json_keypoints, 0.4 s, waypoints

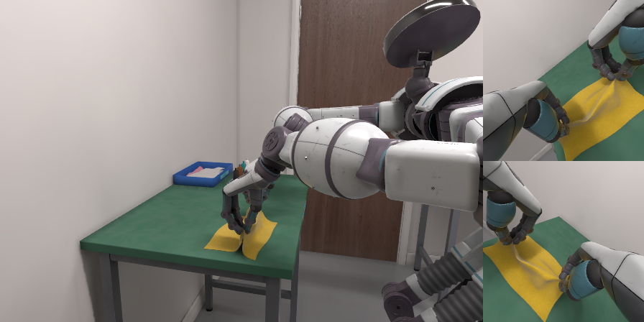R 611 154 75, -1 0 -100, 98 17 -1, 0, tips 23 59 150, 30 78 153, 6 61 152. L 620 332 67, 0 0 -100, -99 17 0, 0, tips 21 -47 154, 29 -65 154, 6 -62 153. Base. Camera 428 1098 413, 24 -95 -21, -97 -25 0
{"right": {"points": [612.2, 153.8, 195.3, 601.1, 152.6, 75.4, 620.8, 156.1, 75.3], "thumb": [23.1, 58.5, 150.0], "index": [29.5, 77.8, 153.0], "middle": [6.1, 60.8, 151.7]}, "left": {"points": [619.7, 331.7, 186.9, 610.3, 333.5, 66.8, 630.0, 330.1, 66.9], "thumb": [20.8, -46.9, 153.6], "index": [29.0, -65.1, 153.8], "middle": [6.4, -61.9, 153.5]}, "base": [0.0, 0.0, 0.000]}

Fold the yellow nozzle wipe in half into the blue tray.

{"right": {"points": [602.1, 154.1, 179.6, 591.0, 152.8, 59.7, 610.7, 156.3, 59.5], "thumb": [24.3, 70.9, 144.3], "index": [29.2, 68.0, 150.0], "middle": [6.4, 60.2, 150.7]}, "left": {"points": [609.5, 331.9, 174.2, 600.1, 333.8, 54.1, 619.8, 330.4, 54.2], "thumb": [24.0, -72.5, 143.7], "index": [28.8, -51.2, 147.8], "middle": [6.8, -55.8, 150.2]}, "base": [0.1, 0.0, 0.000]}
